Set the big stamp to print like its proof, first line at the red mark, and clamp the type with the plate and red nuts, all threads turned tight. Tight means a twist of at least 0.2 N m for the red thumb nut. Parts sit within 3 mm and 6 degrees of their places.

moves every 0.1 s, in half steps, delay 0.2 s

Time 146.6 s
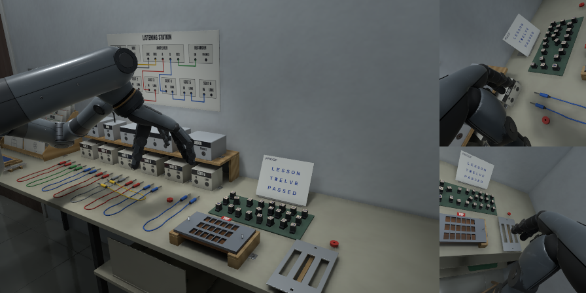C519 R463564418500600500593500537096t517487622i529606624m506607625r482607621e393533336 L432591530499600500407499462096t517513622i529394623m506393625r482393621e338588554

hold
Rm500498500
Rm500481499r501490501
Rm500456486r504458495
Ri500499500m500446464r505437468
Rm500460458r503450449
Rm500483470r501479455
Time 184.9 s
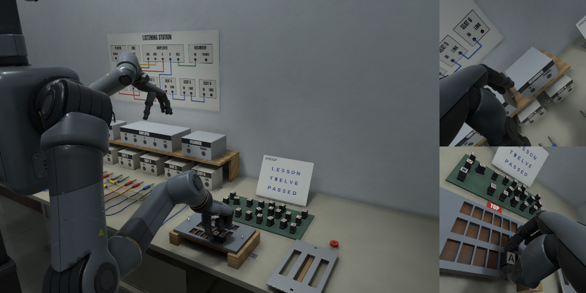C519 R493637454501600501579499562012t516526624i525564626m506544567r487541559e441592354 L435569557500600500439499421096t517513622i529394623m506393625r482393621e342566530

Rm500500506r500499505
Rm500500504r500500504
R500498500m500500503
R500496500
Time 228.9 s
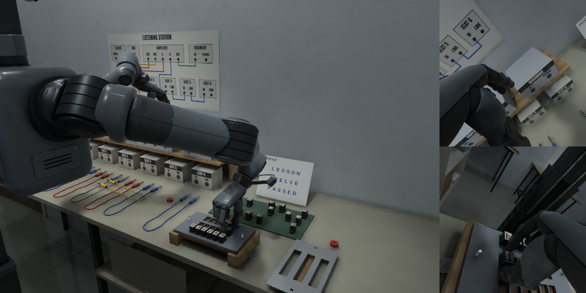C519 R502637461493599488421487440011t516527623i525565625m506543570r487541562e503552410 L435569557500600500439499421096t517513622i529394623m506393625r482393621e342566530

R500474500r500500503
R499466503502504499500t500498500i500502500m500500501
R497468508501512502500m500500501
R496478517501528504500
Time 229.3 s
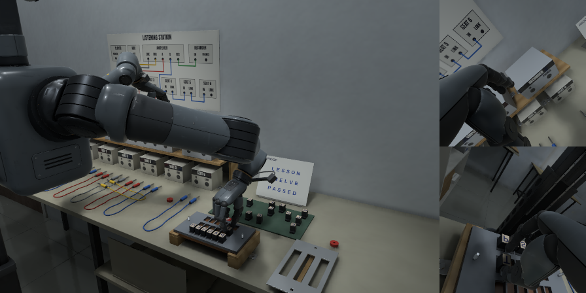C519 R502632461493599489420488441012t517527623i525566625m506544574r487540566e504550408 L435569557500600500439499421096t517513622i529394623m506393625r482393621e342566530

R494490528503548503500e503496490
R490498536504566505500e503496480
R490498540506576504500e504498466
R488498541508580503500e504500455
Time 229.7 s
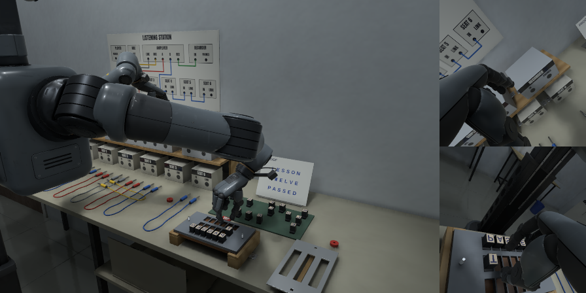C519 R500629467488599494406487470014t516525623i525567625m506544575r487540567e505549406 L435569557500600500439499421096t517513622i529394623m506393625r482393621e341565530

R485498544508582503500e503494445
R485498544510582503500e502490444
R485498544509582501500e500484440
R485498544508582499500e499478442
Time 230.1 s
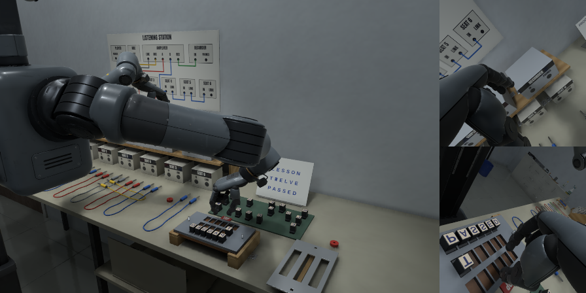C519 R497629477486599507405485528014t516525623i525567625m506544575r487540567e506548395 L435569556500600500439499421096t517513622i529394623m506393625r482393621e342566530

R483500545507582497500e500474455
R485500538507570497500e500472468
R488500526506546498500e501478487
R494502517504528499500e503484501
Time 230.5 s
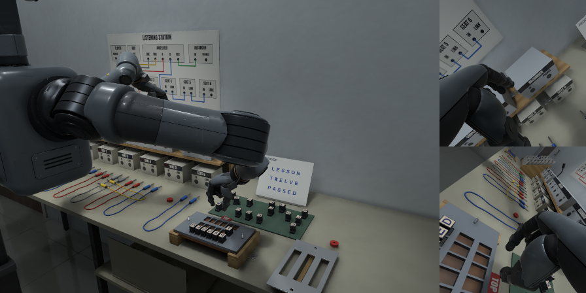C519 R495629486495598517435484574014t516525623i525567625m506544575r487540567e506542386 L435569556500600500439499421096t517513622i529394623m506393625r482393621e342566530

R497502514501522497500e504478505
R498504511499522498500e505476513
R497502514500524500500e505474513
R497502514500522500500e501496502
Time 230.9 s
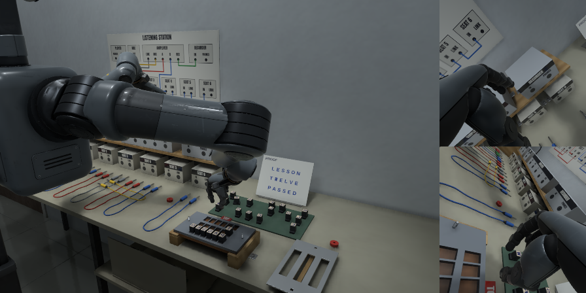C519 R494630490500598518451484586014t516525623i525567625m506544575r487540567e506538388 L435569557499600500439499421096t517513622i529394623m506393625r482393621e342566530

R493502516500524500500
R493506520498532501500
R496510523496540501500
R504510526496544500500
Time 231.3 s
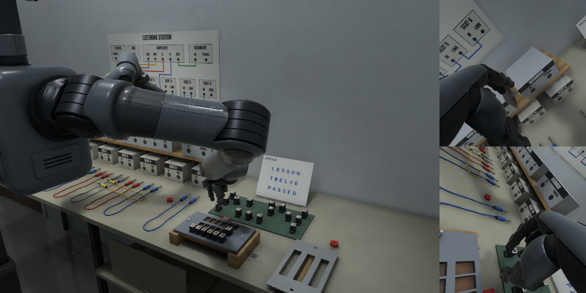C519 R493630494503599516468485594014t516525623i525567625m506544575r487540567e505544386 L435569557500600500439499421096t517513622i529394623m506393625r482393621e341566530

R502512533494552500500
R504516544493566503500
R504520550491578505500
R502520551492582507500
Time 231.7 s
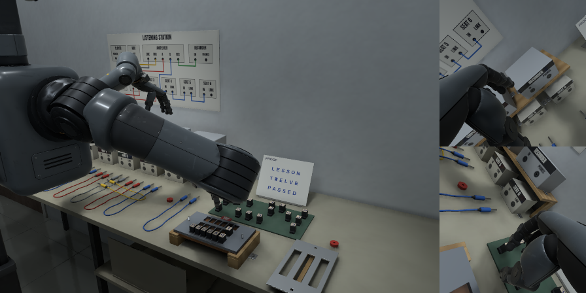C519 R493633500506599509506490599014t516525623i525567625m506544575r487540567e498565386 L435569556500600500439499421096t517513622i529394623m506393625r482393621e342566530

R502520549494580507500
R501520547494576507500
R501518540497564508500
R500512528498544505500
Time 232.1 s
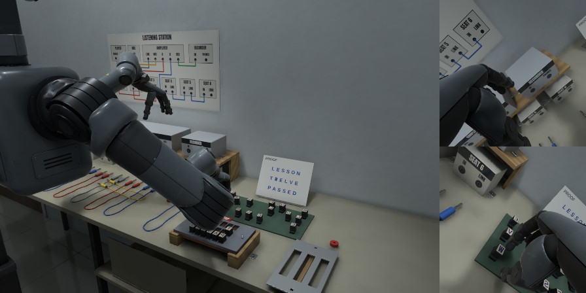C519 R494638511502600502561497579014t516525623i525567625m506544575r487540567e486583400 L435569557499600500439499421096t517513622i529394623m506393625r482393621e342565530

R499506515499524503500
R500502504498510501500
R500500500
hold
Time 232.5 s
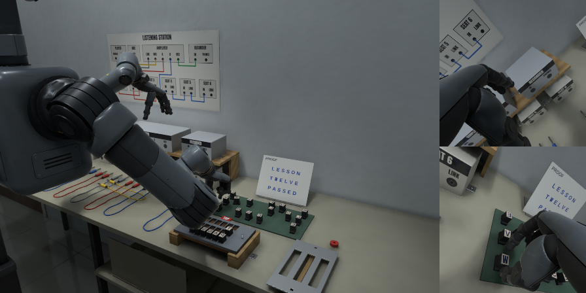C519 R494640515500600500577500564014t516525623i525567625m506544575r487540567e481586408 L435569557500600500439499421096t517513622i529394623m506393625r482393621e341565530

hold
R503506503
R508512503
R510518503
R507522502
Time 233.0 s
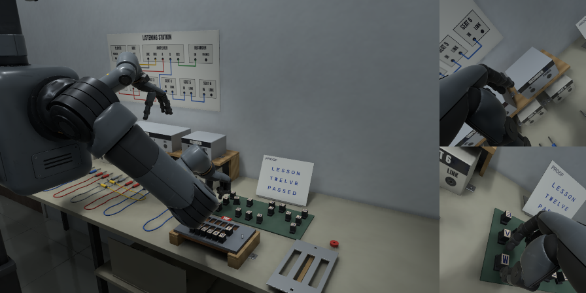C519 R494641515500600500577500564014t516525623i525567625m506544575r487540567e481587409 L435569557500600500439499421096t517513622i529394623m506393625r482393621e341566530

R503520501
R500516500t501503500i500498500
Rt500505500i499496500
Rt500505500
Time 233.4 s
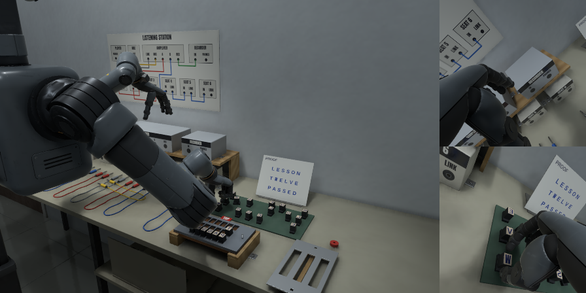C519 R495645515500600500577500564014t516525623i525567625m506544575r487540567e480587409 L435569557500600500439499421096t517513622i529394623m506393625r482393621e341566530

Rt500504500i500495500
Rt500504500i499495500
Rt500501500i500499500
Rt501504498i500496498m500500498r500500498
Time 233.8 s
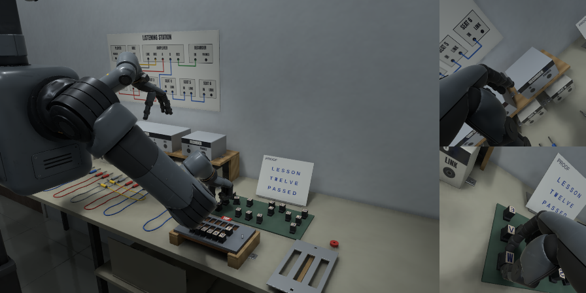C519 R495645515500600500577500564007t517530624i525563625m506544575r487540567e480587409 L435569557500600500439499421096t517513622i529394623m506393625r482393621e341566530

Rm500500497r500500497
R500498500t501506499i500494499m500500497r500500497
R500484500m500500497r500500497e510494498
R499464498m500500497r500500497e514490497
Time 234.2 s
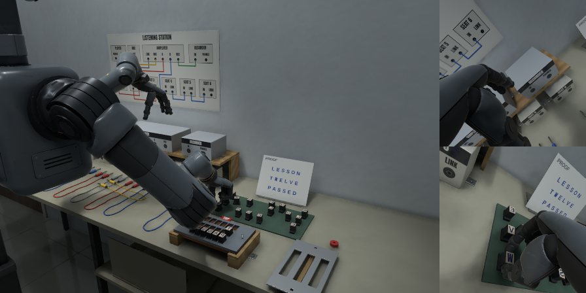C519 R495645515500600500577500564006t517530623i525562624m506544572r487540564e480587409 L435569557500600500439499421096t517513622i529394623m506393625r482393621e341566530

R499446492498502501500m500500497e514488492
R500438478496504501500e516488485
R497448454493510505500m500501498r500501498e515492471
R495464425488514509500
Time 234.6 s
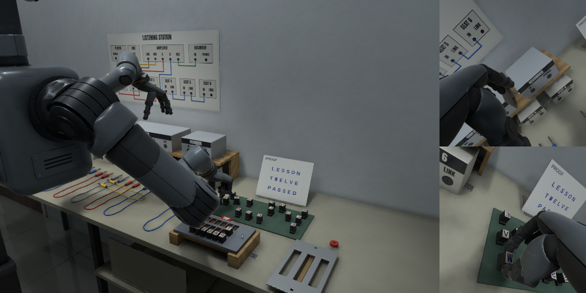C519 R495637514500600499578501563006t517531624i525562625m506544569r487540561e483585407 L435569557500600500439499421096t517513622i529394623m506393625r482393621e342566530

R495470403486514508500
R498474389483512506500
R505484385484504498500
R511494384483494489500
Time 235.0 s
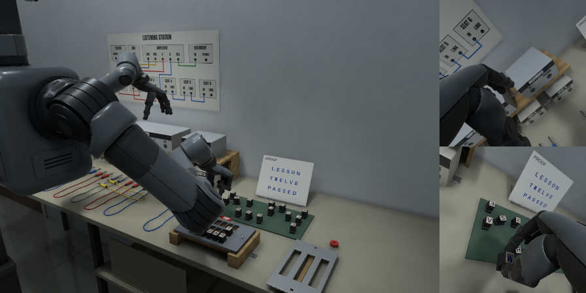C519 R494629497494599492583509555006t517531624i525562625m506545567r487541559e485584394 L435569557500600500439499421096t517513622i529394623m506393625r482393621e342566530

R515500387483486485500e513460405
R514504396487484482500e512452410
R511504423490486485500
R507504452495492491500
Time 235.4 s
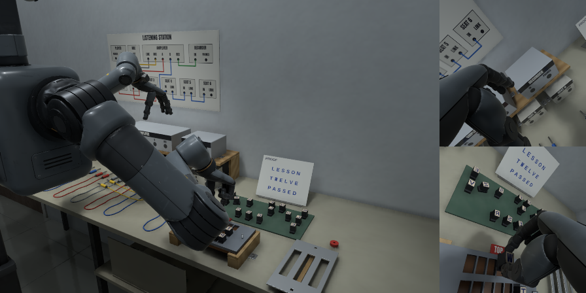C519 R497627472503598481580509559006t517531624i525562625m506545567r487541559e487577374 L435569557500600500439499421096t517513622i529394623m506393625r482393621e341566530

R505502479496496495500
R500502494
hold
hold
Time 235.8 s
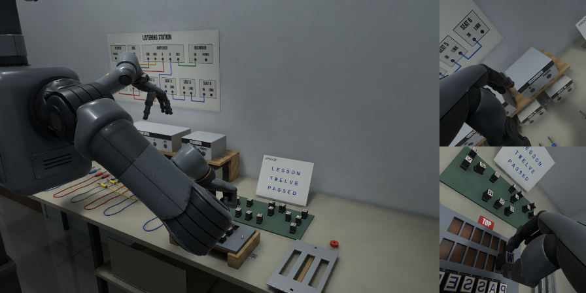C519 R498628463511597478577506563006t517531624i525562625m506545567r487541559e487573368 L435568556500600500439499421096t517513622i529394623m506393625r482393621e342566530

R500514500502500499500
R499526503506502498500
R499528503
R498520501
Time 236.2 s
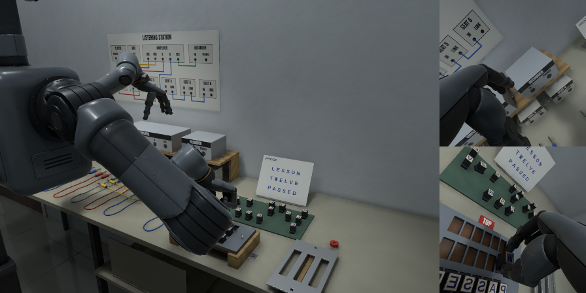C519 R498630463511597478577505563006t517531624i525562625m506545567r487541559e486574368 L435569556500600500439499421096t517513622i529394623m506393625r482393621e342566530

R498514501
R500508500
R499504503
R498502505502500499500
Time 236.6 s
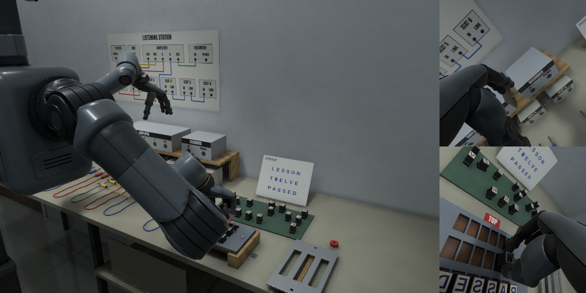C519 R498634463512597479578504563006t517531624i525562625m506545567r487541559e485575368 L435569557500600500439499421096t517513622i529394623m506393625r482393621e342566530

R501504497515500505500
R505508490528500511500
R507510484531500514500
R508510486527500513500
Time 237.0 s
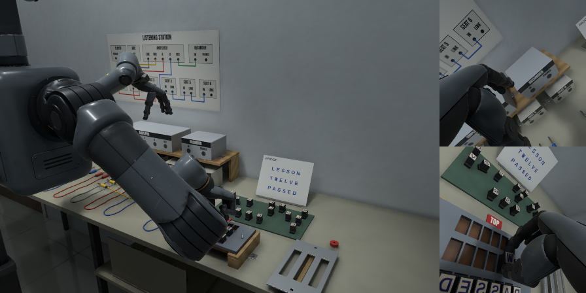C519 R498635464509599486578501563006t516531624i525562625m506545567r487541559e483574363 L435569557500600500439499421096t517513622i529394623m506393625r482393621e342566530

R503508492516500509500
hold
hold
hold
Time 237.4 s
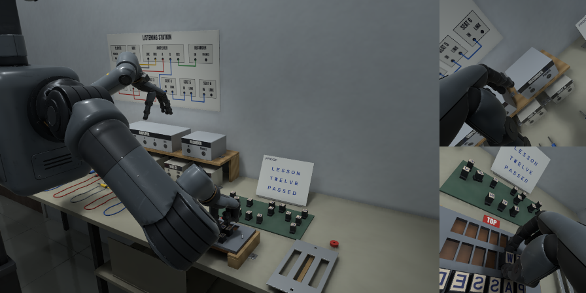C519 R498636462501600502578497563006t516531624i525562625m506545567r487541559e481571356 L435568556500600500439499421096t517513622i529394623m506393625r482393621e342566530

R502500499t501504499i500496498
Rt500501500i500499500
R501500502t500499500i500501500
R501500502t500499500i500501500
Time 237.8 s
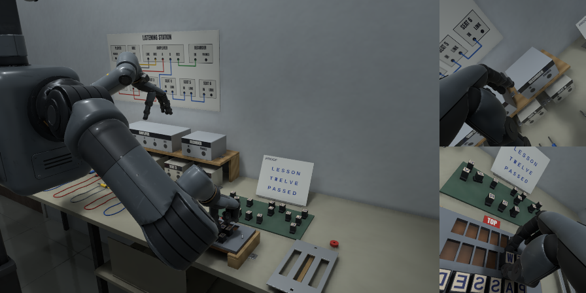C519 R499636462502600502578497563007t516530624i525562625m506545567r487541559e481571356 L435569556500600500439499421096t517513622i529394623m506393625r482393621e342566530

Rt500498500i500502500
Rt500498500i500503500
Rt500497500i500503500
Rt500498500m500500501r500500501
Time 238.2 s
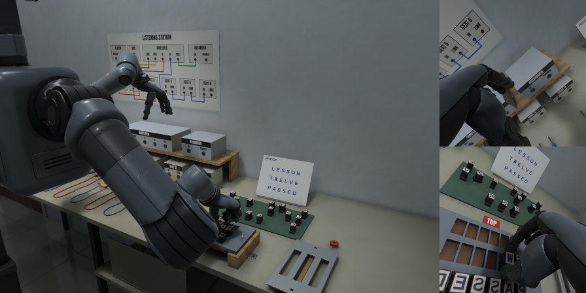C519 R499636462502600502578497563010t516528624i525564625m506545567r487541559e481571357 L435569557500600500439499421096t517513622i529394623m506393625r482393621e342566530

Rt501500500m500499504r500499504
hold
R501496502m500500503
R501484502i500499500m500500503r500500502
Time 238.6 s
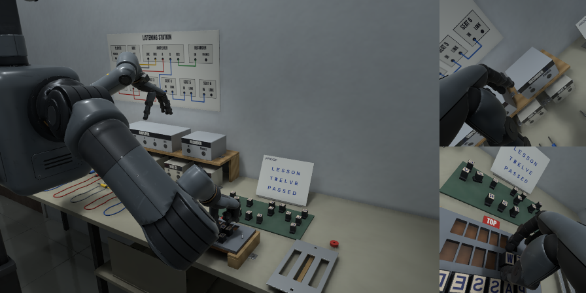C519 R499636462502600502578497563012t516527624i525567625m506544570r487541562e481571357 L435569557500600500439499421096t517513622i529394623m506393625r482393621e342566530

R501472502t500498500i500501500m500500503r500500503e513482499
R508468503498500501500
R520470507496502501500m500500502
R541482517492504501500r500500501
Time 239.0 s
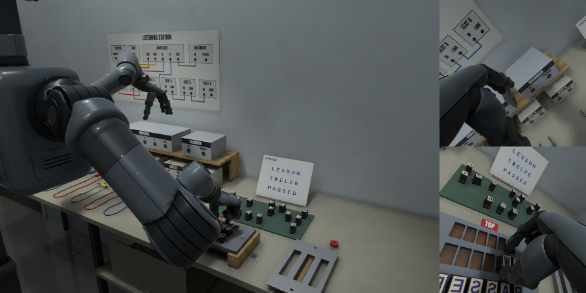C519 R499632463502600502578497563013t517526624i525567625m506544573r487540565e483568357 L435568557500600500439499421096t517513622i529394623m506393625r482393621e341565530

R564492527487506501500
R585498536486508503500
R599502539484510504500
R604506537488506502500
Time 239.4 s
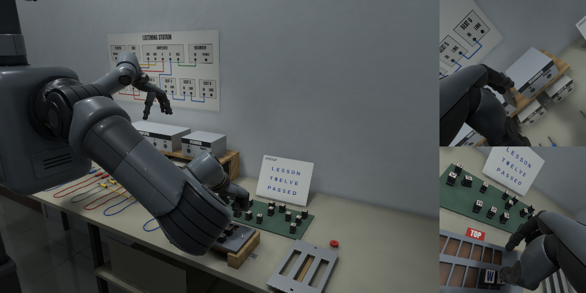C519 R510629466500600495580503560014t517525624i525567625m506544575r487540567e489568366 L435568556500600500439500421096t517513622i529394623m506393625r482393621e341566530

R605512533494500500500
R604520524502492499500
R601530517510486498500
R594534511514484497500
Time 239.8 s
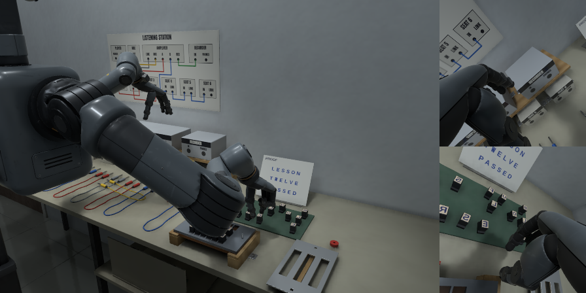C519 R532631474498599488582509557014t517525624i525568625m506544575r487540567e494569378 L435569557500600500439499421096t517513622i529394623m506393625r482393621e341565530

R586534508516482498500
R564524505514486497500e508494514
R539516502509492496500e505496509
R517508500504496499500
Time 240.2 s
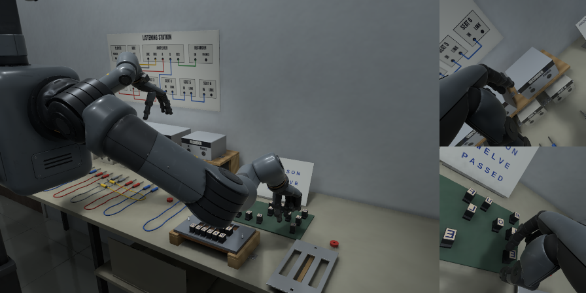C519 R552638477499600497574503567014t517525624i525568625m506544575r487540567e495568383 L435569556500600500439500421096t517513622i529394623m506393625r482393621e341566530

R504502499502498499500
hold
hold
R504506500
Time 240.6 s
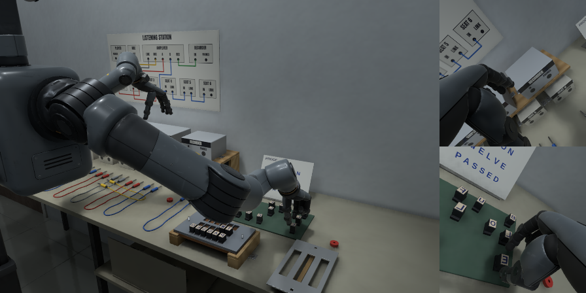C519 R555639477500600500572500569014t517525624i525568625m506544575r487540567e496568383 L435569557500600500439499421096t517513622i529394623m506393625r482393621e342566530

R508514503
R506520504
R505522502500502500500
R504520500
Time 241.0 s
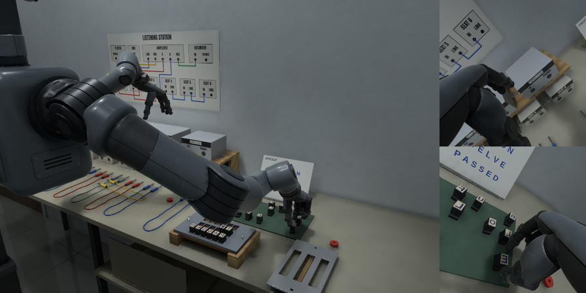C519 R556641477500600500572500569014t517525624i525568625m506544575r487540567e495569385 L435569556500600500439499421096t517513622i529394623m506393625r482393621e342566530

R500516500t500504500i500496500
R500510500t500506500i499493500
hold
Rt500505500i499493500
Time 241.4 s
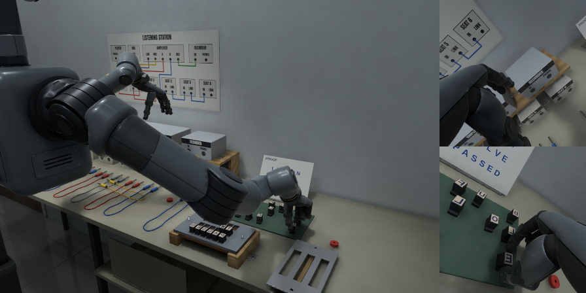C519 R557645477500600500573500568011t517527624i525565625m506544575r487540567e495571387 L435569557500600500439499421096t517513622i529394623m506393625r482393621e342566530

Rt501503499i500496498
Rt501506498i500493497m500500497r500500497
R499498498
R499482498t501508498i500493498m500500497r500500497
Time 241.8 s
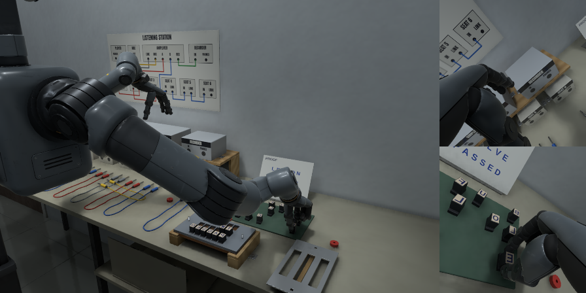C519 R557645478500600500573500568007t517529624i525561625m506544575r487540567e495571387 L435569557500600500439499421096t517513622i529394623m506393625r482393621e342566530

R499464498t501507499m500500497r500500497
R493448498
R481442495499498498500m500500497r500501498
R456450487502494495500
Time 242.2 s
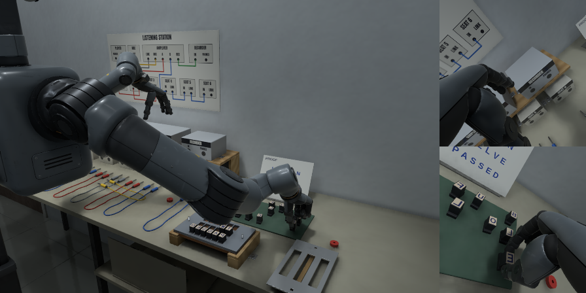C519 R557640477500600500573500568006t516530624i525561625m506544570r487540562e496569384 L435569557500600500439499421096t517513622i529394623m506393625r482393621e342566530

R428466479502490493500
R406474472501488491500
R392474469501488491500
R384480472497494493500m500500499r500500499
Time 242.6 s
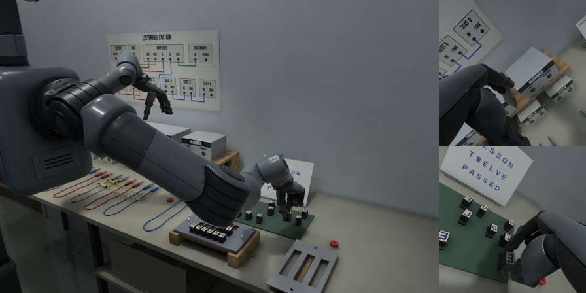C519 R545631474505600501569496572006t516530624i525561625m506544568r487541561e494565371 L435569557499600500439499421096t517513622i529394623m506393625r482393621e342566530

R381486479491502493500e480502465
R381496486485510495500e484518493
R384502489480516497500e487536516
R389506491478518498500e488546530
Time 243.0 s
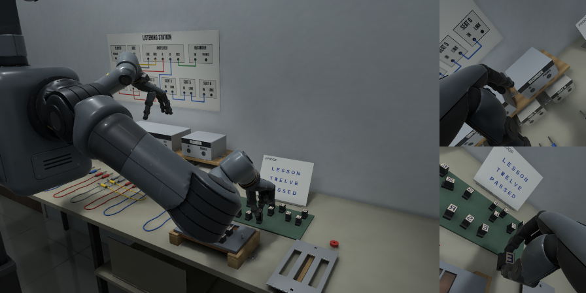C519 R521627469511599497567494574006t516530624i525561625m506544567r487541560e489566363 L435568556500600500439499421096t517513622i529394623m506393625r482393621e342565530

R398504492478516500500
R423502495483512500500
R450502498489508500500
R474502499494504500500
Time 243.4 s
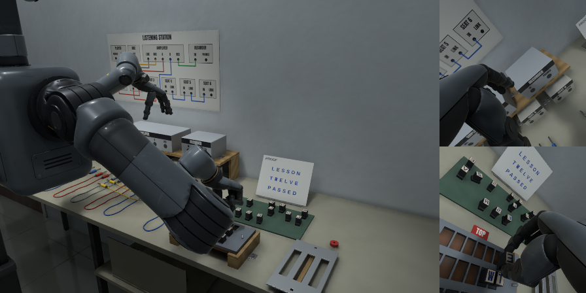C519 R498627466511598481576504565006t516530624i525561625m506544567r487541560e486575370 L435569557500600500439499421096t517513622i529394623m506393625r482393621e342566530

hold
hold
hold
R501516502497504503500
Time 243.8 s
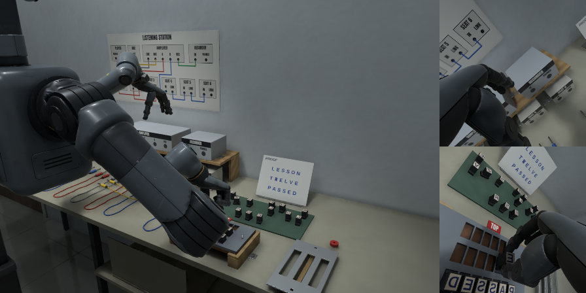C519 R493628466511597477577506563006t516530624i525561625m506544567r487541560e486577372 L435569557500600500439499421096t517513622i529394623m506393625r482393621e342566530

R501532504493506505500
R501530504
R501522502
R500514500
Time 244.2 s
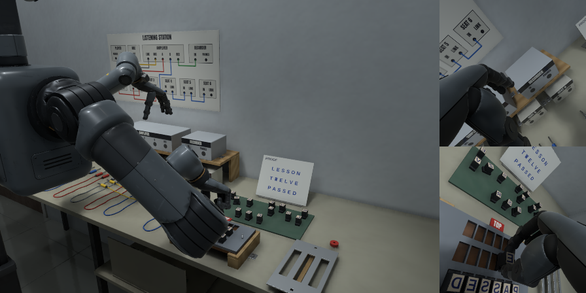C519 R494632466508596474579509561006t516530624i525561625m506544567r487541560e485579374 L435569556500600500439499421096t517513622i529394623m506393625r482393621e342566530

R498508501
R499504503
R498502505503502501500
R501504497515502505500
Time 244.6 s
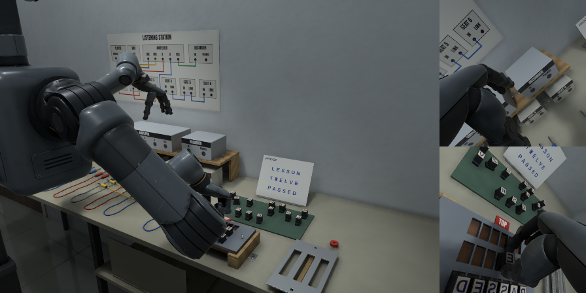C519 R493635466508596474579509561006t516530624i525561625m506544567r487541560e484580374 L435568556500600500439499421096t517513622i529394623m506393625r482393621e342566530

R505508490528500511500
R507510484531500514500
R506510487527500513500t503508498
R503508492516500509500
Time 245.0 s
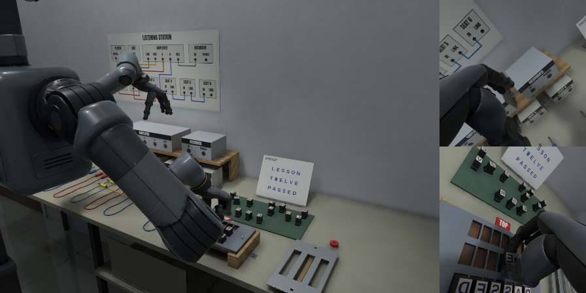C519 R494636466503599487579506561006t516530624i525561625m506544567r487541560e482577365 L435569557500600500439499421096t517513622i529394623m506393625r482393621e342566530

hold
hold
hold
Rt501506499i499495499
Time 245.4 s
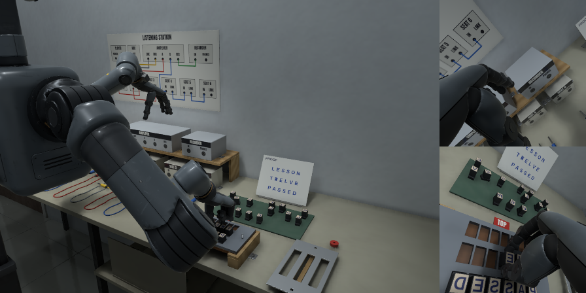C519 R494637465498600497579504562006t517530624i525561625m506544567r487541560e481575361 L435569557500600500439499421096t517513622i529394623m506393625r482393621e342566530

Rt501502500i500498500
Rt500499500i500501500
Rt500499500
Rt500498500i500502500
R501500502t500498500i500502500
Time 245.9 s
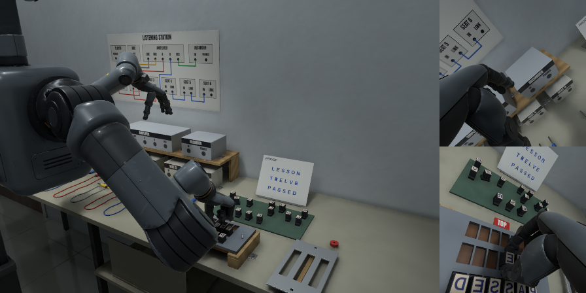C519 R494637465498600497579504562008t516529624i525562625m506544567r487541560e481575361 L435569557500600500439499421096t517513622i529394623m506393625r482393621e342566530

Rt500497500i500503500
R500498500t500499500m500500503r500499502
Rm500500505r500499504
Rm500500506r500499505
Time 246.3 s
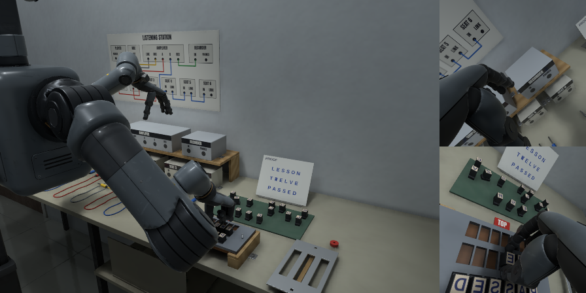C519 R494637465498600497579504562012t516526624i525565625m506544567r487541560e481575361 L435569557500600500439499421096t517513622i529394623m506393625r482393621e342566530

Rt500501500r500500504
hold
R500496500m500500501
R500484500m500500501r500500501e511488500
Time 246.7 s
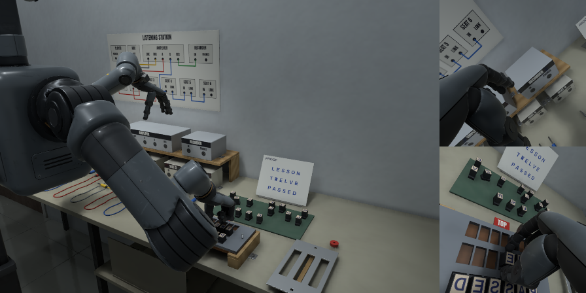C519 R494637465498600497579504562012t516526624i525566625m506544574r487540565e481575361 L435569557500600500439499421096t517513622i529394623m506393625r482393621e342566530

R503470501t500499500i500501500
R509466507498498501500t500498500i500502500
R518472514496496501500
R539482530494494500500
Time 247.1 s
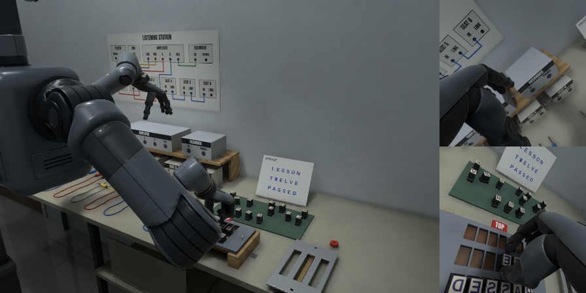C519 R495633465498600497579504562012t516526624i525566625m506544575r487540566e483573362 L435569557500600500439499421096t517513622i529394623m506393625r482393621e342566530

R561492547489492500500
R577498561487488499500
R584500568487488499500
R587504571491492499500
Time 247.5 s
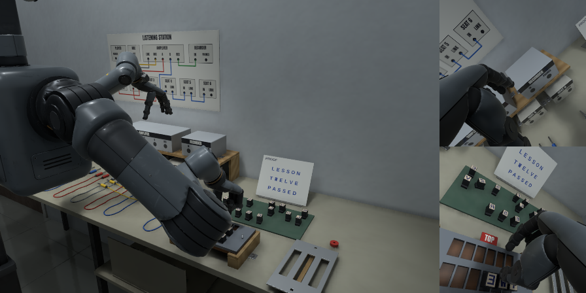C519 R505629473498600491575508565014t516525624i525568625m506544575r487540566e489572372 L435568556500600500439500421096t517513622i529394623m506393625r482393621e342566530

R586510574497496499500
R582520574506504498500e508506576
R577530571514510497500e499510571
R571534567518514497500
